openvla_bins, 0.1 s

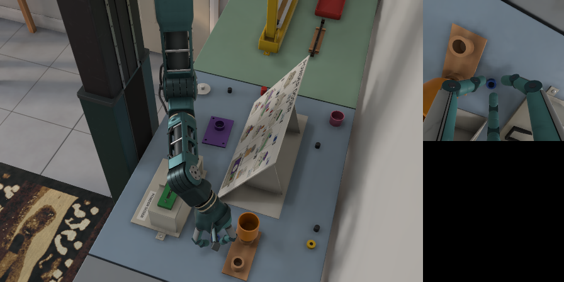R 7 260 1214, 3 65 76, -90 -31 30, 33, tips 0 -25 152, 22 12 153, -21 12 152. Base. Camera 1159, 0 -62 -78

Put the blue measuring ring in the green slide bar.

129 126 130 130 131 135 58 128 128 128 128 128 128 128 128 128 128 128 128
